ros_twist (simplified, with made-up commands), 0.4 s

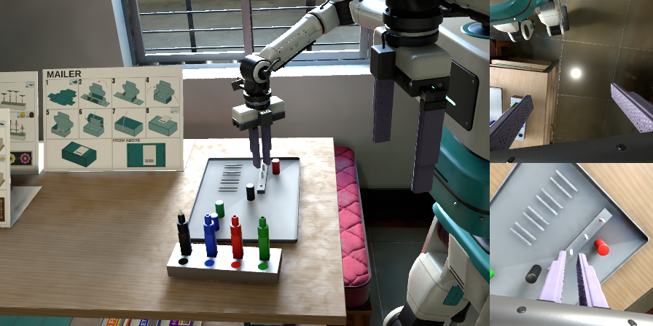R 406 -425 849, 0 0 -100, -95 -32 0, 18. L 310 207 1200, 0 0 -100, 0 100 0, 128. Base. Camera 599 831 1591, -10 -86 -51, -99 16 -7

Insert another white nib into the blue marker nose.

right_twist: {linear: {x: 0.002, y: 0.000, z: -0.010}, angular: {x: 0.00, y: 0.00, z: 0.00}}
right_gripper: {position: 0.018}
left_twist: {linear: {x: 0.000, y: 0.000, z: 0.000}, angular: {x: 0.00, y: 0.00, z: 0.00}}
left_gripper: {position: 0.128}
cmd_vel: {linear: {x: 0.000, y: 0.000}, angular: {z: 0.000}}
